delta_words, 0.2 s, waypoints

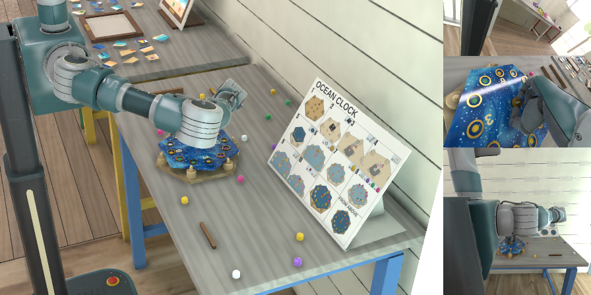R -68 1004 1537, 1 100 0, -85 1 53, 10, tips 17 29 106, 18 64 108, 7 44 67, -9 40 59, -21 40 54. Base. Camera 1049, 0 55 83, 100 0 0

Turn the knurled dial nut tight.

R right 1 down 2 near 2 tipaway 1 cw 28 tipright 1 close 10t501507497i501489495m500500497r500501498l500500499 B500500500
